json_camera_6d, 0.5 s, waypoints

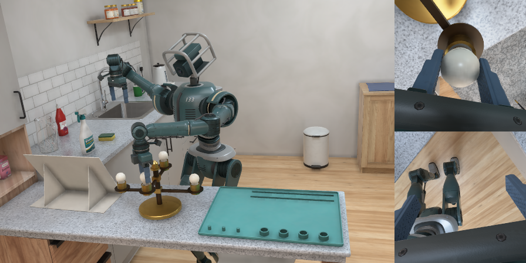R -410 -169 2145, 9 94 32, -69 -17 70, 110. L -216 194 1694, 9 94 32, 48 24 -85, 43. Base. Camera 920, -9 -94 -32
{"right": {"position": [-0.410, -0.169, 2.145], "rotation": [-0.717, 0.280, -0.639, -0.692, -0.171, 0.702], "gripper": 0.110}, "left": {"position": [-0.216, 0.194, 1.694], "rotation": [0.875, -0.225, 0.428, 0.476, 0.242, -0.846], "gripper": 0.043}, "base": [0.000, 0.000, 0.000]}

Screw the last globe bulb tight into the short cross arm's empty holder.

{"right": {"position": [-0.411, -0.169, 2.145], "rotation": [-0.717, 0.280, -0.639, -0.692, -0.171, 0.702], "gripper": 0.110}, "left": {"position": [-0.216, 0.195, 1.694], "rotation": [0.884, -0.222, 0.412, 0.461, 0.258, -0.849], "gripper": 0.053}, "base": [0.000, 0.000, 0.000]}
